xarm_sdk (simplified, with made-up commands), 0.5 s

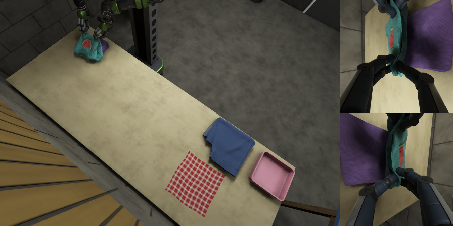R 394 -115 123, 62 43 -66, 64 21 74, 0, tips 0 -5 145, 12 7 148, -12 10 145. L 377 1 124, 72 -24 -65, -67 1 -74, 0, tips 0 6 145, 12 -11 148, -12 -12 146. Base. Camera 835 937 1113, -32 -15 -93, -62 78 8
right.set_servo_cartesian([394.3, -114.9, 123.2, 131.5, -8.3, 117.9])
right.set_gripper_position(0)
right.move_thumb(0.0, -4.9, 145.0)
right.move_index(11.5, 7.2, 147.8)
right.move_middle(-11.5, 10.1, 145.2)
left.set_servo_cartesian([377.5, 0.8, 123.6, -131.2, -9.2, -100.8])
left.set_gripper_position(1)
left.move_thumb(0.0, 5.7, 145.2)
left.move_index(11.5, -11.2, 148.1)
left.move_middle(-11.5, -11.9, 146.0)
base.move(0.0, 0.0, 0.0)

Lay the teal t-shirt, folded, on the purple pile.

right.set_servo_cartesian([366.1, -118.4, 102.3, 131.4, -9.0, 115.9])
right.move_thumb(0.0, 18.5, 130.9)
right.move_index(11.5, -15.1, 136.7)
right.move_middle(-11.5, -4.9, 138.4)
left.set_servo_cartesian([349.1, -1.1, 102.0, -130.9, -9.4, -99.2])
left.set_gripper_position(0)
left.move_thumb(0.0, -19.1, 130.0)
left.move_index(11.5, 12.0, 136.9)
left.move_middle(-11.5, 5.2, 138.2)
base.move(0.0, 0.2, 0.0)
